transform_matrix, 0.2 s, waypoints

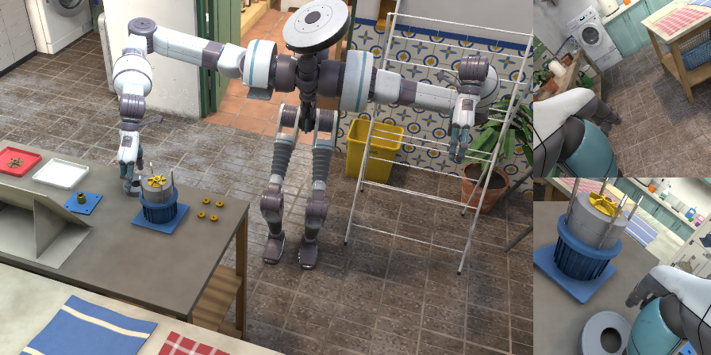R 584 -551 57, 0 0 -100, 100 2 0, 77, tips 21 -8 153, 21 124 154, 9 55 93. L 416 527 258, 0 0 -100, -100 0 0, 119, tips 21 14 152, 30 -130 154, 6 -130 154. Base. Camera 1956 128 1253, -77 -11 -63, -17 98 4
right matrix: -0.017 1.000 -0.001 0.584 1.000 0.017 -0.001 -0.551 -0.001 -0.001 -1.000 0.057; gripper: 0.077; thumb: 0.021 -0.008 0.153; index: 0.021 0.124 0.154; middle: 0.009 0.055 0.093
left matrix: 0.000 -1.000 0.000 0.416 -1.000 0.000 0.000 0.527 0.000 0.000 -1.000 0.258; gripper: 0.119; thumb: 0.021 0.014 0.152; index: 0.030 -0.130 0.154; middle: 0.006 -0.130 0.154
base: 0.000 0.000 0.000

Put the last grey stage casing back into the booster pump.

right matrix: -0.017 1.000 -0.001 0.583 1.000 0.017 -0.002 -0.550 -0.002 -0.001 -1.000 0.027
left matrix: 0.000 -1.000 0.001 0.416 -1.000 0.000 0.000 0.527 0.000 -0.001 -1.000 0.258
